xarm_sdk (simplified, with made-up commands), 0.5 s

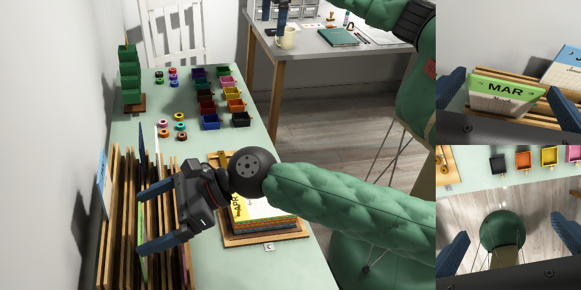R 608 -205 314, 0 0 -100, 0 -100 0, 110. L 1027 320 183, 90 -7 -43, -7 -100 0, 110. Camera 1006 752 684, -19 -76 -62, -97 24 1
right.set_servo_cartesian([608.2, -205.2, 313.6, 179.9, 0.1, 0.0])
right.set_gripper_position(850)
left.set_servo_cartesian([1027.3, 319.9, 183.4, 179.6, -64.6, -4.0])
left.set_gripper_position(850)

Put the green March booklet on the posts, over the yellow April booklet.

right.set_servo_cartesian([607.7, -205.0, 313.9, 179.9, 0.1, 0.0])
left.set_servo_cartesian([1031.6, 320.4, 167.9, 179.7, -64.7, -4.1])
